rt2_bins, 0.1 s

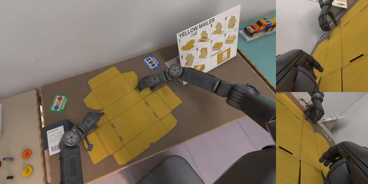R 567 -150 31, 24 28 -93, 34 87 35, 56, tips 11 2 105, 18 70 106, 3 71 105, -10 71 102, -23 72 92. L 568 142 27, 23 -27 -93, -35 87 -34, 39, tips 9 -2 104, 13 -70 106, 5 -36 63, -8 -33 56, -18 -32 50. Base. Camera 245 107 793, 39 -25 -89, -58 -81 -3

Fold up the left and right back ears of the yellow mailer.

0 128 129 133 131 126 129 124 129 129 128 128 128 128 128 128 128 128 128 128 128 128 128 127 127 131 127 125 127 179 129 126 128 128 128 128 128 128 128 128 128 128 128 128 128 128 128 128
